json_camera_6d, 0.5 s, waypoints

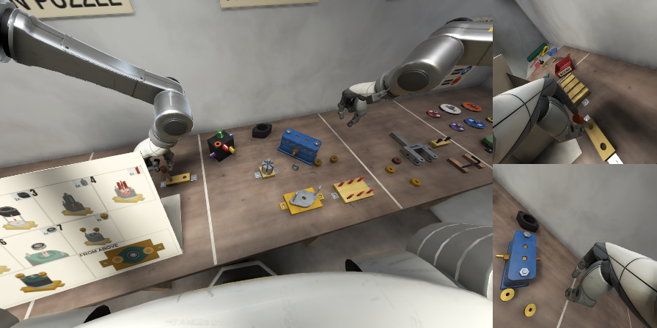R 336 -151 557, 14 57 81, -29 -75 59, 13, tips 15 30 134, 17 72 135, 7 47 80, -11 43 71. L -269 13 531, 0 61 79, 100 -7 5, 12, tips 15 -30 134, 16 -70 136, 7 -47 80, -11 -43 71. Base. Head -9 52. Camera 1366, 0 -61 -79
{"right": {"position": [0.336, -0.151, 0.557], "rotation": [-0.946, 0.319, -0.058, -0.291, -0.754, 0.588], "gripper": 0.013, "thumb": [0.015, 0.030, 0.134], "index": [0.017, 0.072, 0.135], "middle": [0.007, 0.047, 0.080], "ring": [-0.011, 0.043, 0.071]}, "left": {"position": [-0.269, 0.013, 0.531], "rotation": [-0.087, -0.787, 0.611, 0.996, -0.068, 0.054], "gripper": 0.012, "thumb": [0.015, -0.030, 0.134], "index": [0.016, -0.070, 0.136], "middle": [0.007, -0.047, 0.080], "ring": [-0.011, -0.043, 0.071]}, "base": [0.000, 0.000, 0.000], "head": [-0.154, 0.907]}

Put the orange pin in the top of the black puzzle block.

{"right": {"position": [0.336, -0.151, 0.557], "rotation": [-0.946, 0.320, -0.058, -0.291, -0.754, 0.588], "gripper": 0.012, "thumb": [0.015, 0.031, 0.134], "index": [0.017, 0.071, 0.135], "middle": [0.007, 0.047, 0.080], "ring": [-0.011, 0.043, 0.071]}, "left": {"position": [-0.269, 0.013, 0.531], "rotation": [-0.087, -0.787, 0.611, 0.996, -0.069, 0.053], "gripper": 0.000, "thumb": [0.016, -0.042, 0.132], "index": [0.018, -0.057, 0.133], "middle": [0.007, -0.047, 0.079], "ring": [-0.011, -0.044, 0.070]}, "base": [0.000, 0.000, 0.000], "head": [-0.154, 0.904]}
